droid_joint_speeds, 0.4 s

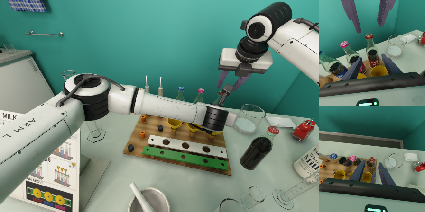R joints 88 22 -63 74 57 -95 47, 663 -149 268, 50 -3 -87, -6 -100 0, 51. L joints 90 -1 -104 80 -148 60 -93, 637 -129 155, 81 -25 -53, -29 -96 -1, 76. Torso joints 394. Base. Head 12 38. Camera 154 18 526, 77 16 -61, 21 -98 0

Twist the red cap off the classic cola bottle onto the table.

[0.00, 0.00, 0.00, 0.00, 0.00, 0.00, 0.00, 0.61, -0.05, -0.16, -0.01, -0.28, 0.02, -0.01, -0.01, 0.41, 0.000, 0.000, 0.000, 0.000, 0.00, 0.00]
